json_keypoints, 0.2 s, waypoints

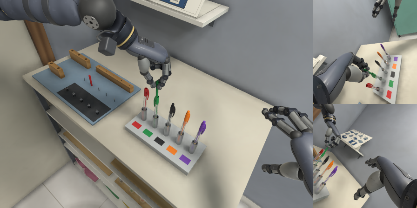R 536 -257 241, 55 48 -68, 51 46 73, 96, tips 15 -12 123, 21 106 124, 4 106 125, -13 107 122, -28 104 102. L 538 39 220, 8 -11 -99, -70 70 -13, 0, tips 15 -41 124, 24 -56 125, 6 -54 125, -10 -40 65, -21 -39 58. Base. Camera 214 -182 553, 58 38 -72, 61 -79 8
{"right": {"points": [470.1, -314.4, 322.6, 506.3, -283.0, 198.2, 565.4, -230.1, 282.9], "thumb": [15.0, -12.1, 123.1], "index": [21.1, 105.7, 124.2], "middle": [4.0, 106.4, 125.3], "ring": [-12.5, 106.7, 121.6], "little": [-28.2, 104.4, 102.2]}, "left": {"points": [528.9, 52.0, 338.5, 531.4, 46.4, 218.3, 545.4, 32.3, 220.9], "thumb": [15.3, -41.0, 124.3], "index": [24.3, -56.0, 125.3], "middle": [6.0, -53.9, 124.6], "ring": [-9.8, -40.1, 64.5], "little": [-21.2, -39.2, 58.3]}, "base": [0.0, 0.0, 0.000]}

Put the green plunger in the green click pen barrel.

{"right": {"points": [470.7, -315.7, 322.0, 506.9, -284.2, 197.6, 566.0, -231.5, 282.3], "thumb": [14.9, -12.0, 123.1], "index": [21.1, 105.6, 124.3], "middle": [3.9, 106.3, 125.3], "ring": [-12.6, 106.7, 121.6], "little": [-28.2, 104.3, 102.2]}, "left": {"points": [530.7, 50.0, 327.1, 533.1, 44.5, 206.8, 547.0, 30.4, 209.4], "thumb": [15.3, -41.3, 124.4], "index": [23.8, -55.5, 124.5], "middle": [6.1, -53.6, 124.4], "ring": [-9.8, -40.1, 64.3], "little": [-21.6, -39.2, 58.9]}, "base": [0.1, 0.0, 0.000]}
